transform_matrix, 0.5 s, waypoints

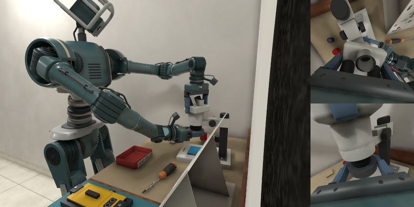R 549 106 123, 73 68 -10, 68 -73 0, 73. L 547 105 229, 0 0 -100, -64 -77 0, 96. Base. Camera 631 -758 418, -31 93 -18, 95 31 -2
right matrix: 0.073 0.678 0.731 0.549 0.066 -0.735 0.675 0.106 0.995 -0.001 -0.098 0.123; gripper: 0.073
left matrix: 0.768 -0.641 0.000 0.547 -0.641 -0.768 -0.002 0.105 0.001 0.002 -1.000 0.229; gripper: 0.096
base: 0.000 0.000 0.000

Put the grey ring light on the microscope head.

right matrix: 0.059 0.810 0.583 0.548 0.085 -0.586 0.806 0.106 0.995 0.002 -0.103 0.125; gripper: 0.069
left matrix: -0.216 -0.976 -0.003 0.547 -0.976 0.216 -0.008 0.105 0.008 0.001 -1.000 0.229; gripper: 0.086
